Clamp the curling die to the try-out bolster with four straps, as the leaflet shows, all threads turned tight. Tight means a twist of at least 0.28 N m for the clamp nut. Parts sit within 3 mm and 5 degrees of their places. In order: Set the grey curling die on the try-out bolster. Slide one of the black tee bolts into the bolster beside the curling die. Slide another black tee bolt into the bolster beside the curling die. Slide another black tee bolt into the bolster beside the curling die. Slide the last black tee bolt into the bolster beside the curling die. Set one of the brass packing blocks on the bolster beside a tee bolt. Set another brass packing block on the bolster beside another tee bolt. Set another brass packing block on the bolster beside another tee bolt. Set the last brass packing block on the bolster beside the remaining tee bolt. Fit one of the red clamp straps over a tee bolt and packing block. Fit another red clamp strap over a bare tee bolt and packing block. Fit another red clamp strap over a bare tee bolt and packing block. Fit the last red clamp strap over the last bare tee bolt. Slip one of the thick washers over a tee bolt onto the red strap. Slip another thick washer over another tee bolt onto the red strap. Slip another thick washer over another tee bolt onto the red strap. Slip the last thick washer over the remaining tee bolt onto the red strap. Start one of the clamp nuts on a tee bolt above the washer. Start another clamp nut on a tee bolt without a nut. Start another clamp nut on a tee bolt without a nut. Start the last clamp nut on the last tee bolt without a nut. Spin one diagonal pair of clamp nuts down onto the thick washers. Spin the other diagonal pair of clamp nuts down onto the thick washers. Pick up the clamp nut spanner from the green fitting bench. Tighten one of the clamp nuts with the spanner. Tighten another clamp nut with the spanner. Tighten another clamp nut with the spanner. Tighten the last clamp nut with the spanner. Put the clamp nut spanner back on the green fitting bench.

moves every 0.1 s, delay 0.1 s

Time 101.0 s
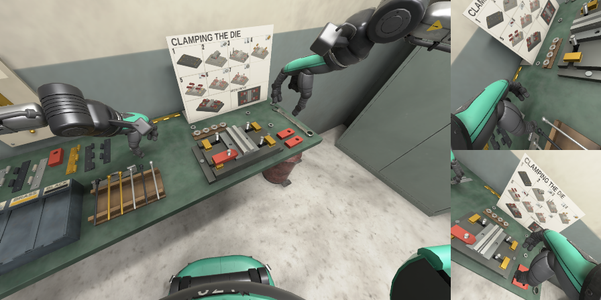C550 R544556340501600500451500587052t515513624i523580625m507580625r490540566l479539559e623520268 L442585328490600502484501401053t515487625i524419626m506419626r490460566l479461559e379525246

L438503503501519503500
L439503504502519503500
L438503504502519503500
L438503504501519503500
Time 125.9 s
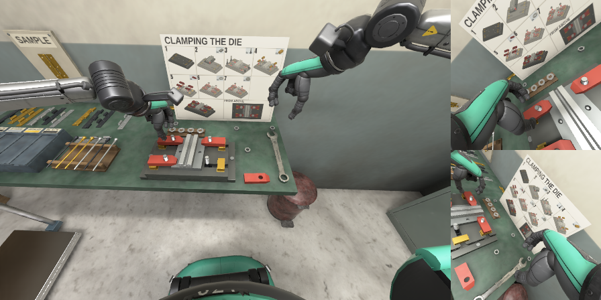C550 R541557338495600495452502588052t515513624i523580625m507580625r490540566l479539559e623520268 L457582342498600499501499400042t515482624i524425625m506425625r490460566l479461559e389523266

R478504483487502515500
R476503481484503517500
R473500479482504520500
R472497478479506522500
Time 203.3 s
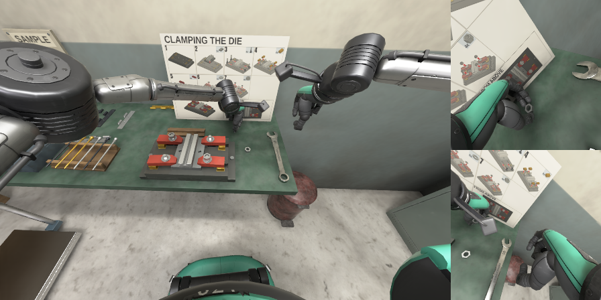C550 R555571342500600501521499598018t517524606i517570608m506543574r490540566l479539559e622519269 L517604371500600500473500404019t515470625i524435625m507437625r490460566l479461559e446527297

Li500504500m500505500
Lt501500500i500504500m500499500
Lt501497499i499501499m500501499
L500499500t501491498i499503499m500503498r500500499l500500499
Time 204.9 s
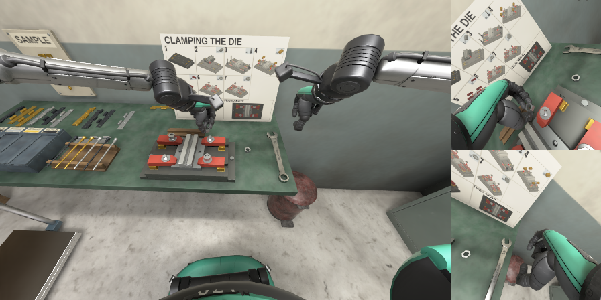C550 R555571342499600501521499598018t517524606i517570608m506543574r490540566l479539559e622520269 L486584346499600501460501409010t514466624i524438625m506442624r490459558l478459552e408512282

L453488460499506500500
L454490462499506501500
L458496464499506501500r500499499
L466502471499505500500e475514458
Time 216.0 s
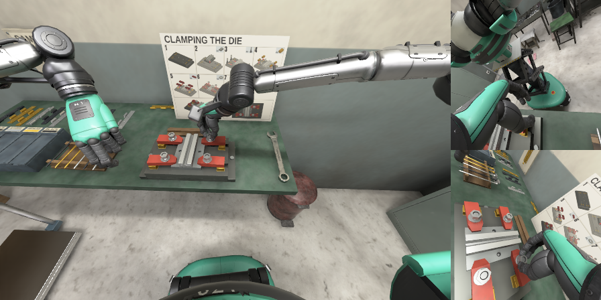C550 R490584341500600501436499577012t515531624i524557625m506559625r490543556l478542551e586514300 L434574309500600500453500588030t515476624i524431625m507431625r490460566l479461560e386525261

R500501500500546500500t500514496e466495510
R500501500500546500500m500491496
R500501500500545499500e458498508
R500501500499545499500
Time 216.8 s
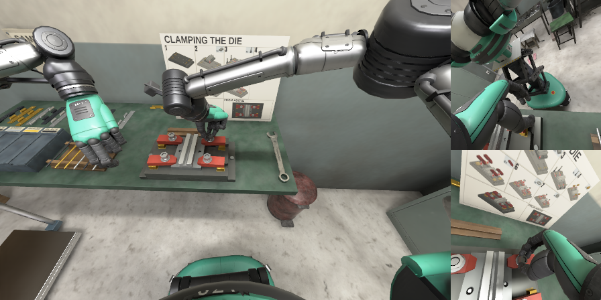C550 R490585341500600501557499582011t514531624i524556625m506559625r490543556l478542551e558514306 L434574309500600500453500588030t515476624i524431625m507431625r490460566l479461560e386525261

R500501499499529500500
R500501499500518500500
R500501500500508500500
hold
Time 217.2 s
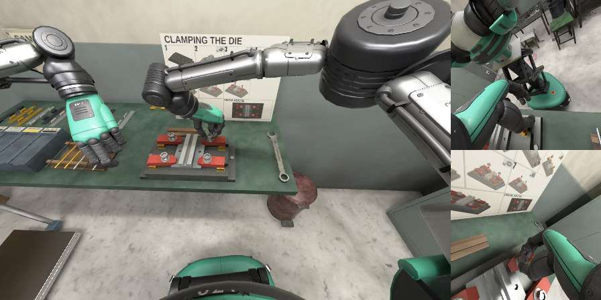C550 R491585341500600501586499551011t514531624i524556625m506559625r490543556l478542551e548518306 L434574309500600500453500588030t515476624i524431625m507431625r490460566l479461560e386525261

hold
Rt501510497i499497499m500494497 L501499503500496500500t500498500i500502500m500502500
Rt500503499i500499499m500498499 L502499508500490500500t501492499i499503500r500500499l500500499
R499500500t500499500i500501500m500501500 L504500517500480500500t500498500i500501500m500501500r499500500l500499500
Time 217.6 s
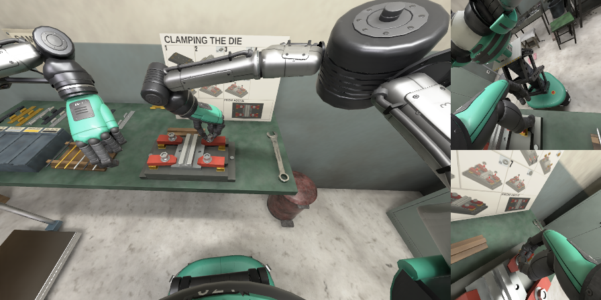C550 R491585341500600501587499549011t514531624i524556625m506559625r490543556l478542551e548518306 L434574310500600500451500587029t515476624i524431625m507431625r490460566l479461560e386525261

R499498500t500499500i500501500m500501500 L505501524500470500500t500492498i499504499m500503499r500500499l500500499e501497501
R500494500499498500500t500498500i500502500m500502500 L507501529500461500500t499502500i501500500m500500501r500500501l500500501
R500489499500494500500t500498500i500503500m500502500 L508501530500456500500t500503501m500500501
R500488499500485500500t500494500i500509500m500507500r500499502l500499501 L509502525501453499500i500498501
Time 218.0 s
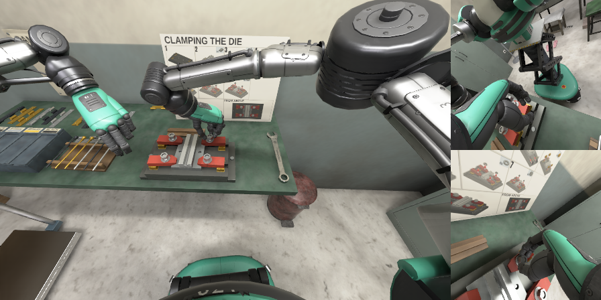C550 R490584341500600500587500550015t514529624i524558625m507561625r490543556l478542551e548518306 L436574319499600500421500561020t515469623i523434625m507434624r490460566l479461559e386525261

R500488500500475500500t501494500i500511501m500508500r500499504l500498504 L510501518501452500500
R501492500500463500500t501497500l500499503e530485498 L511501511501452500500e487498474
R501496499500455501500r500499506l501499505e538486497 L512502507501453500500
R501498499500451501500e544491496 L512502505501453499500e493496482
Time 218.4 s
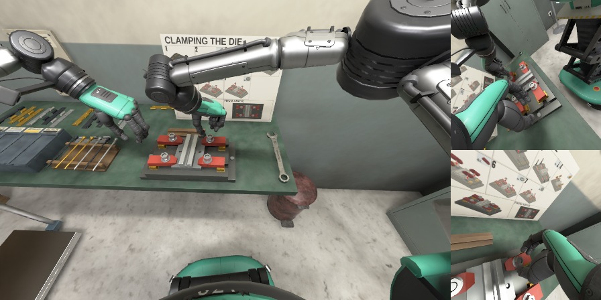C550 R490580341501600500564499577030t515523624i524568626m507569625r490542559l478540554e556513305 L440575327499600499400499497026t515474625i523432626m507433626r490460567l479461560e382526254

R501498499500450500500r500499505l500500503 L512501504502453499500e492501477
R501501499500451500500r499500502l500500502 L512503503501454500500
R500498500500453501500r500500502l500500502 L512500504501456500500
R501499500500454501500r500500501e540506490 L512501504501457500500
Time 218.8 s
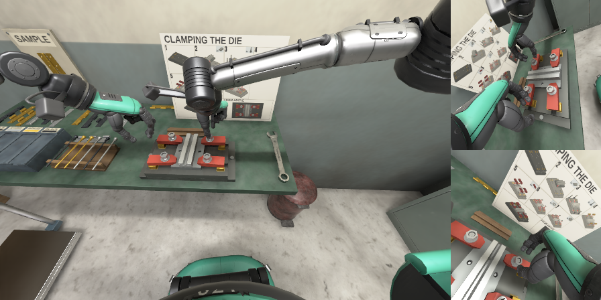C550 R490579341501600501498499600030t515524624i524569626m507570625r490540565l478540558e574511303 L445576329499600499424498435026t515474625i523432626m507433626r490460567l479461560e379525246

R501500500500454501500 L512502503501457499500
R501499501500455501500 L511502503501458499500
R501499501500456501500 L510502504500459500500
R501500501500458500500 L510502504500460500500e518486533
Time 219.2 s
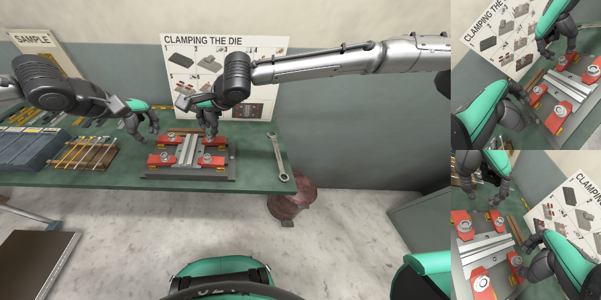C550 R490579340501600501437500577030t515524624i524569626m507570625r490541566l478540559e588514300 L449577331500600500475500403026t515474625i523432626m507433626r490460567l479461560e380523249

R500500501499458500500 L510502502500460500500e522484536
R500500501499458500500e500536506 L510501499500460500500e526485538
R500499501499455501500e492544509 L512502491500458500500e530487539
R502501500499452500500 L514503483499456500500e535489539
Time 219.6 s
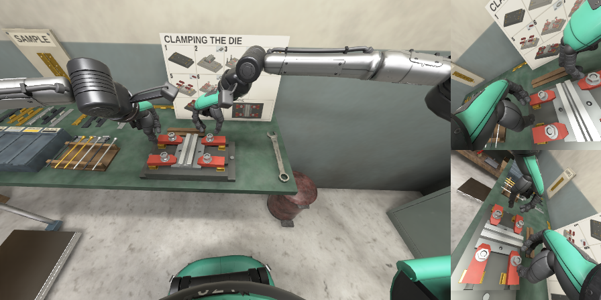C550 R490578341501600502404500527030t515524624i524569626m507570625r490541566l478540559e591524300 L454578332500600500532500405026t515474625i523432626m507433626r490460567l479461560e389517263

R500501500500453501500 L513503477499458501500
R499501500500459501500 L511503475499464501500
R499501499500470500500 L508503479499474500500e519498517
R500501499500482500500 L505503486499484500500e514495510
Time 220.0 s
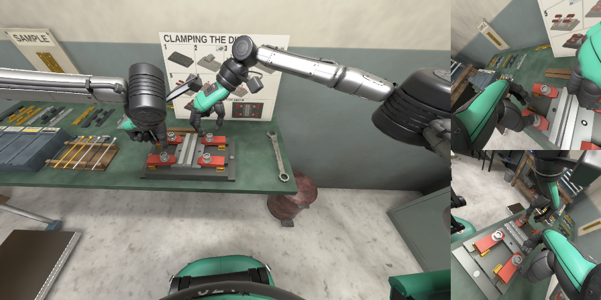C550 R490578341499600501407500464030t515524624i524569626m507570625r490541566l478540559e581535304 L459579324499600501579501438026t515474625i523432626m507433626r490460567l479461560e401514276

R500501499500492500500 L502502493e509496505
L501501497499498500500
hold
R500501500501500499500
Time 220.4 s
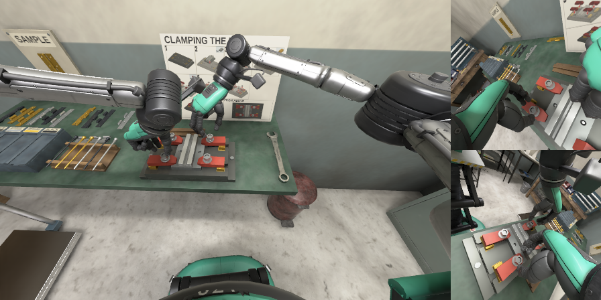C550 R490579341499600501414499449030t515524624i524569626m507570625r490541566l478540559e576536306 L460580320499600501587501450026t515474625i523432626m507433626r490460567l479461560e404513279

hold
R500500500500500500500
Lm500499500
L499499500500503500500t500506500i500494500m500494500
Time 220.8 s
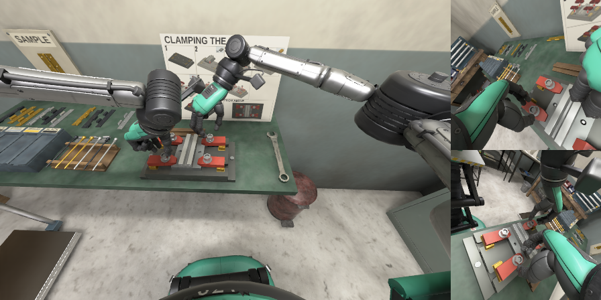C550 R491579341500600501414500449030t515524624i524569626m507570625r490541566l478540559e576536306 L460580320500600500587500450026t515474625i523432626m507433626r490460567l479461560e404513279

L498499500500507500500t500509500i500491500m500491500
L496498499500515500500
L493498499500523500500
L490498499500532500500e470502470
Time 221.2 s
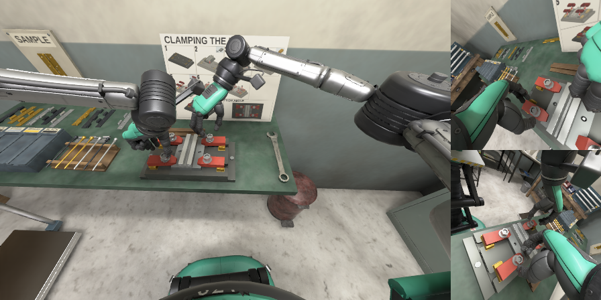C550 R491579341500600501414500449030t515524624i524569626m507570625r490541566l478540559e576536306 L459580320500600500581500441041t515481625i523425626m507425626r490460567l479461560e401513277

L488498499500539500500e465505460
L488498499501540500500e464511455
L489500499501538500500
R500499500 L491502499500532500500
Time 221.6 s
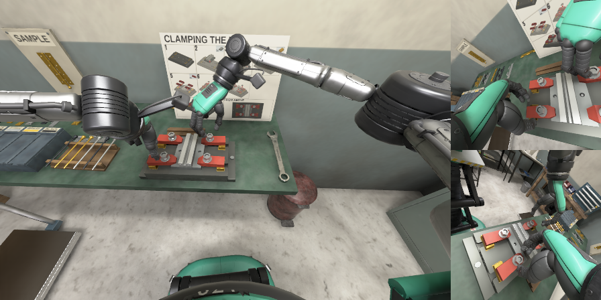C550 R491579341500600501414500449030t515524624i524569626m507570625r490541566l478540559e576536306 L455579320499600500541500409044t515483625i523423626m507424626r490460567l479461560e388515262

L493505499500524500500
L496505500500514500500
L498505500500507500500
hold
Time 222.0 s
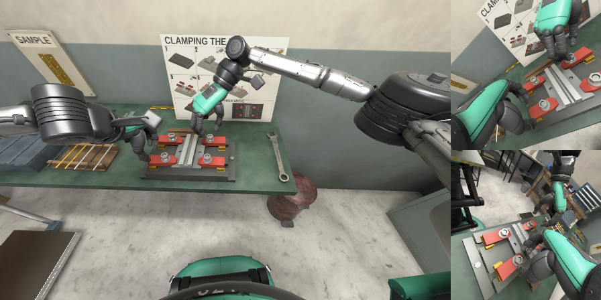C550 R491580341500600501414500449030t515524624i524569626m507570625r490541566l478540559e576536306 L452581320499600500506500400044t515483625i523423626m507424626r490460567l479461560e381522250

L500501500
hold
hold
L500507500
L500515500500501500500
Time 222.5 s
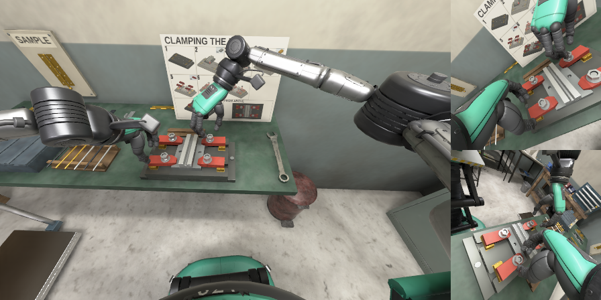C550 R491580341500600501414500449030t515524624i524569626m507570625r490541566l478540559e576536306 L452582320499600500504500400044t515483625i523423626m507424626r490460567l479461560e381522249

L500519500
L500518500
L500513502500501500500
L500507503500502500500
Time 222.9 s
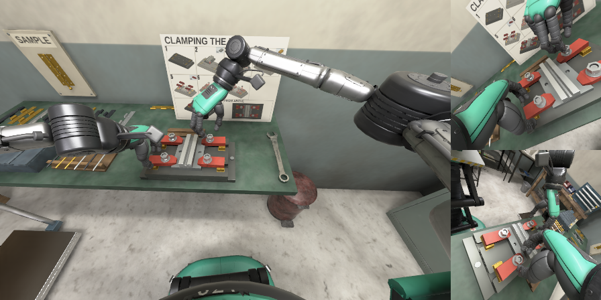C550 R491580341500600501414500449030t515524624i524569626m507570625r490541566l478540559e576536306 L452589320499600500503500400044t515483625i523423626m507424626r490460567l479461560e381524250

L500502504500503500500
L501500505500503500500
L501499504500503500500
L500499503
